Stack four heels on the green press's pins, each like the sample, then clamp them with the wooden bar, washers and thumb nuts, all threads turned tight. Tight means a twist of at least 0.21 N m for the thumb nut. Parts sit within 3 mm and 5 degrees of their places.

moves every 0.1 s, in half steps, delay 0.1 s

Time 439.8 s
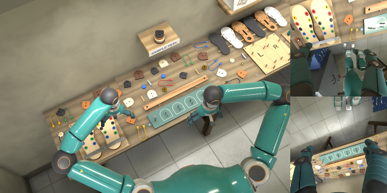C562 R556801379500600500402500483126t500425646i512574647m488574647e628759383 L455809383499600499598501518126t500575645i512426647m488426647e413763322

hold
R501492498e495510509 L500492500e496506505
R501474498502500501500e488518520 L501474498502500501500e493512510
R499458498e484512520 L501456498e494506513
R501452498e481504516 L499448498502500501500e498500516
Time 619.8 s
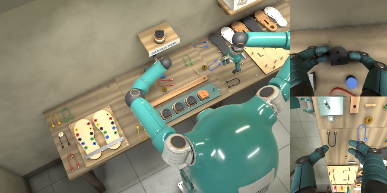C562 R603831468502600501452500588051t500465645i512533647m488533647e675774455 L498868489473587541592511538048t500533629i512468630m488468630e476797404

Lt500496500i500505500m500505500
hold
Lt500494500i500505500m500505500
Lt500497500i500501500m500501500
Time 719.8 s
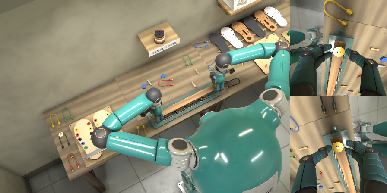C562 R582846448501600500547499412034t500474645i512525646m488525647e655793464 L499847403501600500426500567034t500526645i512475647m488476646e444783352

R500500500500382500500 L500500500500382500500e500498500
R500500500500382500500t500504500i500496500m500495500 L500500500500382500500t500496501i500505500m500504501
R498500499499382502500 L500500500500382500500
R500500500500396500500t500504500i500496500m500495500 L501502498500396500500t500496500i500505500m500504500
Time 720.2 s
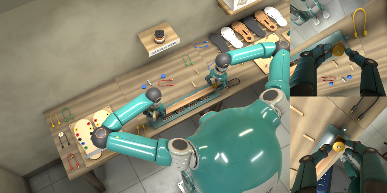C562 R582846448501600500598499481029t500476645i512523646m488522647e655792464 L499847403500600500401500484029t500524646i512478647m488478647e444783353

R502500501500440500500t500504500i500496500m500495500 L500498500500440500500t500494500i500505500m500506500
R502500501t500504500i500496500m500495500 Lt500494500i500505500m500506500
R500500500500498500500t500504500i500496500m500495500 L502498501501498498500t500499500i500505500
Rt500501500i500499500m500499499 Li500502500m500500499
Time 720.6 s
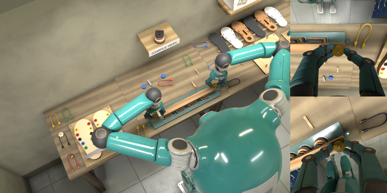C562 R583845448501600500600499508023t500479646i512520647m488518647e655792464 L499847403500600500409500459022t500521647i512482647m488481648e444784352

R500500500t500505498i500497499m500495498 L500500500500500500500t500493497i500503498m500504498
Rt500510496i500493497m500492496 Lt500487496i500506498m500508497
Rt500513495i500490497m500489496 Lt500483494i500509496m500511496
Ri500491497
R500498500500514500500m500490497 L502500501500514500500i500509497
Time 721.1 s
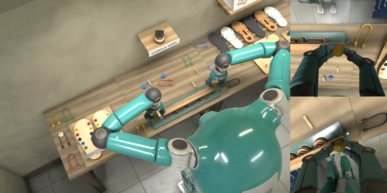C562 R583846448501600500600499508021t500480645i512519646m488517646e655792464 L499847403500600500409500459020t500520646i512483646m488482647e444784352

R500498500500560500500i500491497 L502500501500560500500m500512496e501494503
R500500500500600500500 L502500501500600500500
R500500500500616500500 L502500501500616500500
R500500500500618500500e500496500 L502500501500620500500
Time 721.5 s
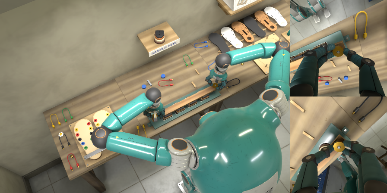C562 R582846449501600500585499447020t500480645i512519646m488516646e655793464 L498847403500600500402500519020t500520646i512484646m488482647e444783352

R503500499500620500500 L503500499500622500500
R503498499500620500500 L503500499500622500500e501494503
R502500497498618499500 L503500499500622500500
R502500497498618499500 L504500498500620500500
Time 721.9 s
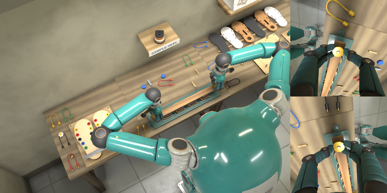C562 R582846449501600500512500401020t500480645i512518646m488516646e655793464 L498847404500600500455500589020t500520646i512484646m488482647e444782352

R502498497500620500500i500493498m500493498 L504500498500620500500
R502500497500620500500 L504500498500622500500e502494504
R502500494498618499500 L503500495500622500500
R502500494497618501500 L503500495500620500500
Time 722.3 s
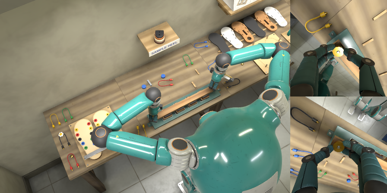C562 R583846449501600501430501429020t500479645i512518646m488516646e655795464 L498847404500600500541500591020t500520646i512484646m488482647e444782353

R500500493497618501500e500500500 L503500495500620500500
R500498493500618500500 L502500494500620500500
R500500493500618500500 L502500494500620500500e502494501
R497500493499620502500 L502500494499620502500
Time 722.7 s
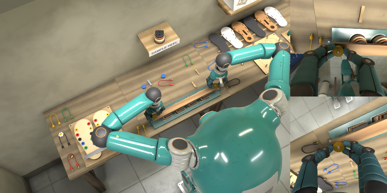C562 R583846449501600501401501510020t500479645i512518646m488516646e655795463 L499847404501600500597499525020t500520646i512483646m488482647e444782353

R497500493497620501500 L499500494499620502500
R497500493497618501500 L499500494500622500500
R496500495500618500500 L499500494500622500500e499492497
R494500494500618500500 L498500496500620500500
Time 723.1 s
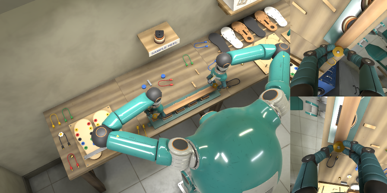C562 R583846449501600500446500584021t500480645i512518646m488516647e655797463 L499847404500600501580500439020t500520646i512483646m488482647e444781353

R495500497499618502500 L498500496499620502500
R495500497499620502500e498502499 L497500498499620502500
R494500498500620500500 L497500498500620500500
R494500498500618500500t500508497i500495498m500494498 L497500498500620500500t500491497i500506498m500507498
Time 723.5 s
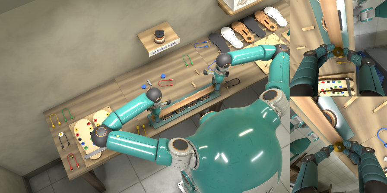C562 R583846448501600500532499595020t500480645i512519646m488517647e655798463 L499847403501600500502500400020t500519646i512483646m488482647e444781353

R496500500500618500500t500502500i500499500m500498500 L497500501499620502500t500498500i500501500m500502500e501492503
R497500501500604500500t500498500i500501500m500501500 L497500501499604502500t500501500i500499500m500499500
R497500501500560500500t500497500i500502500m500502500 L499500502500558500500t500502500i500498500m500498500
Rt500496500i500503500m500503500 L500500500500520500500t500503500i500497500m500496500
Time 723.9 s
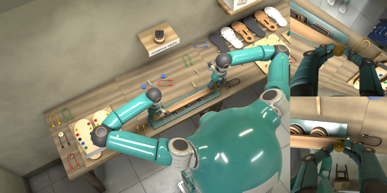C562 R583846448501600500585499552024t500478645i512520646m488519647e654799463 L499847403500600500437500422024t500522646i512481647m488480647e444780353

Rt500496500i500504500m500504500 L500500500t500505500i500494500m500495500
Rt500498500 Lt500505500i500494500
R500500500500490500500 L500500500500488500500t500503499
R500500500500448500500t500499500m500503500 L500500500500444500500
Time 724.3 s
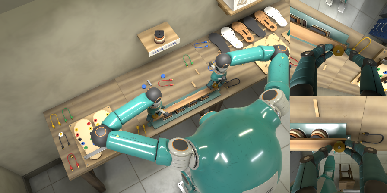C562 R583846448501600500584499554031t500475645i512524646m488523647e654799463 L499847403500600500438500421034t500527646i512476647m488476647e444780353

R500500500500406500500 L500500500501402498500
R500500500499388502500 L500502500501384498500t500499500
R500500500499384502500i500501500 L500500500500382500500e498498499
R502500501502384501500 L500500500500382500500
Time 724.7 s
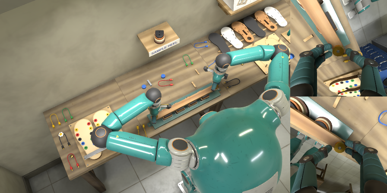C562 R582846448501600500522500597033t500474645i512524647m488525647e655798463 L499847403500600500514500401034t500526645i512475647m488475647e444781353

R500500500502384501500 L500500500500382500500
R500500500500384500500 L501500498499380497500
R500500500500384500500 L500500500501380498500e502498501
R500500500500384500500 L500500500500382500500
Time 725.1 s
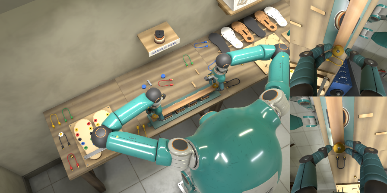C562 R583846448501600500440500580034t500474645i512525647m488525647e655797463 L499847403501600500586500449034t500526646i512475647m488475647e444781352

R500500500500384500500 L500500500500382500500
R500498500500384500500 L500500500500382500500
R500500500500384500500 L500500500500380500500e500500500
R500500500500384500500 L500500500501380498500
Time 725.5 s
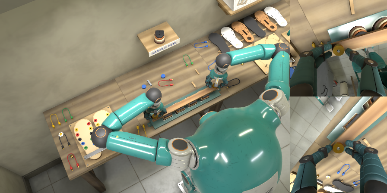C562 R583846448501600500400501505034t500474645i512525647m488525647e655796463 L499847403500600500594500535034t500526646i512475647m488475647e444782353

R500500500500384500500 L500500500501380498500
R500500500500384500500 L500502500498382499500
R500500500502384501500t500505500i500495500m500494499 L500500500498382499500e501498503
R500500500502384501500 L500500500500380500500
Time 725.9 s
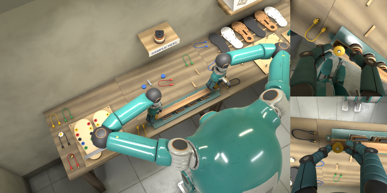C562 R583846448501600500432501426033t500475645i512525647m488524647e655794463 L499847403501600500531500595034t500526646i512475647m488475647e444782353

R500500500500396500500i500495500m500494499 L500498500500380500500
R500500500500436500500t500499500i500495500m500495500 L500498500500382500500
Ri500495500m500495500 L500500500500382500500e498500499
Ri500495500 L500502500500382500500
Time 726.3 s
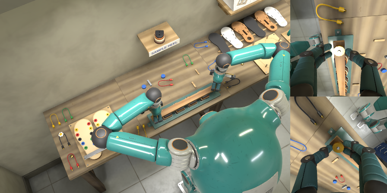C562 R583846449501600500476501403025t500475646i512518647m488517647e655794463 L499847403500600500445500583034t500526646i512475647m488475647e444783353

R500500500i500495500m500495500 L500500500500382500500
Ri500495500m500501500 L500500500501380498500
Rt500502500i500499500m500499500 L500500500501380498500t500495500i500506500m500506500e499498497
Rt500511497i500493497m500492497 L500500500498380499500
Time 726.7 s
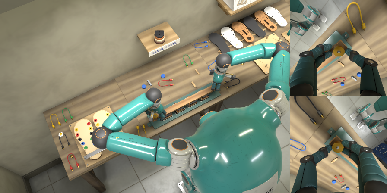C562 R583846448501600500476501403024t500475646i512515647m488517647e655794463 L499847403500600501400500509032t500525646i512476647m488476647e444783352

Rt500519493i500487494m500486494 L500500500498392499500t500495500m500506500
Rm500487495 L500502500500436500500t500500499i500506500m500506500
Ri500487495m500486495 Lt500501500i500506500m500502500
L498500499500498500500i500506500
